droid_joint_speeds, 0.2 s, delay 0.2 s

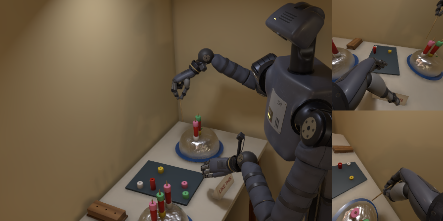R joints -28 47 56 117 70 -77 -2, 373 -528 1107, 13 10 -99, 99 -11 12, 0, tips 16 41 124, 16 56 126, 5 53 124, -10 40 66, -21 39 60. L joints 23 11 -87 111 -11 -58 100, 271 -198 926, -15 -65 -75, -98 22 0, 96, tips 15 12 123, 21 -106 124, 4 -106 125, -13 -107 122, -28 -104 102. Torso joints 827. Camera 559 1065 1907, -6 -88 -48, -99 11 -7

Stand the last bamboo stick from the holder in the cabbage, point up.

[-0.22, -0.35, 0.35, -0.33, 0.44, -0.18, -1.08, 1.00, 0.000, 0.000, 0.000, 0.000, 0.000, 0.000, 0.000, 0.000, 0.000, 0.000, 0.000, 0.000, 0.000, 0.000, 0.000, 0.00, 0.00, 0.00, 0.00, 0.00, 0.00, 0.00, 0.00, 0.000, 0.000, 0.000, 0.000, 0.000, 0.000, 0.000, 0.000, 0.000, 0.000, 0.000, 0.000, 0.000, 0.000, 0.000, 0.000]
